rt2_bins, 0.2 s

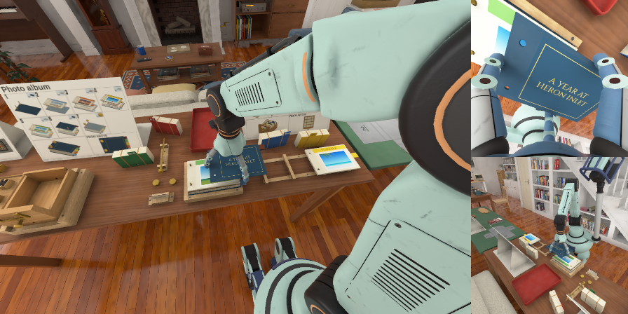R 356 161 950, -1 0 -100, -1 -100 0, 142, tips 0 -82 146, 70 40 146, -72 40 146. Base. Head -10 55. Camera 49 197 1421, 57 -10 -82, -17 -98 0

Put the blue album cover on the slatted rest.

0 127 90 128 128 128 128 17 128 128 128 127 129 128 128 128 128 128 128 128 128 128
